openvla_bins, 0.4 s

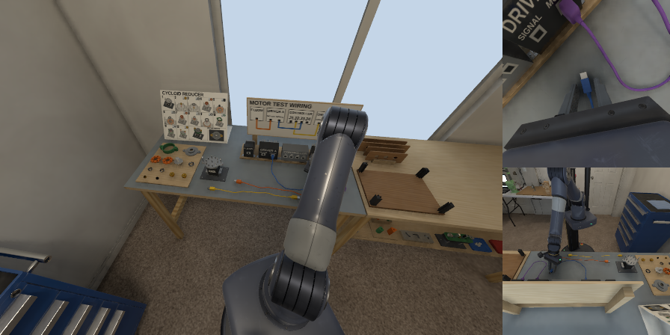R 341 49 963, 25 34 91, 81 44 -39, 31. Base. Camera 762, 0 -67 -74

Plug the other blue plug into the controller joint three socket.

129 128 129 128 128 128 0 128 128 128
